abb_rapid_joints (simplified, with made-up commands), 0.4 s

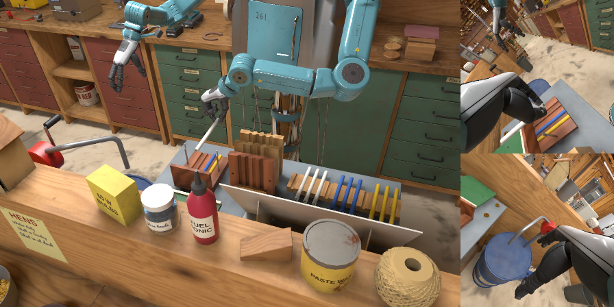R joints 11 52 -5 117 42 -79 24, 441 -367 259, 0 0 -100, 100 0 0, 96, tips 15 -12 123, 21 106 124, 4 106 125. L joints 51 20 -66 96 62 -64 -12, 397 -31 197, -4 -1 -100, -23 97 0, 0, tips 15 -36 124, 16 -57 126, 7 -45 63. Torso joints 503. Base. Camera 1099 591 835, -59 -49 -64, -59 80 -6
T_ROB_R: MoveAbsJ [11.4,51.5,-4.7,117.4,42.1,-78.7,24.4], v10, fine, tool0;
T_ROB_R: g_MoveTo 96.0;
T_ROB_R: Set_thumb [15.0,-12.0,123.1];
T_ROB_R: Set_index [21.2,105.6,124.3];
T_ROB_R: Set_middle [4.0,106.3,125.3];
T_ROB_L: MoveAbsJ [50.5,19.7,-66.4,96.3,62.0,-63.9,-12.3], v10, fine, tool0;
T_ROB_L: g_MoveTo 0.3;
T_ROB_L: Set_thumb [14.9,-35.6,123.8];
T_ROB_L: Set_index [15.9,-56.7,125.5];
T_ROB_L: Set_middle [6.6,-45.0,62.6];
Set_torso [503.3];
Set_base [0.0,0.0,0.0];

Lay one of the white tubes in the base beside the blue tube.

T_ROB_R: MoveAbsJ [11.3,51.5,-4.7,117.4,42.1,-78.6,24.3], v10, fine, tool0;
T_ROB_L: MoveAbsJ [45.8,9.2,-70.6,80.4,55.4,-54.5,-15.6], v300, fine, tool0;
T_ROB_L: Set_thumb [16.4,-46.7,120.4];
T_ROB_L: Set_index [17.8,-45.4,121.6];
T_ROB_L: Set_middle [6.6,-45.0,62.4];
Set_base [-0.1,0.0,0.0];
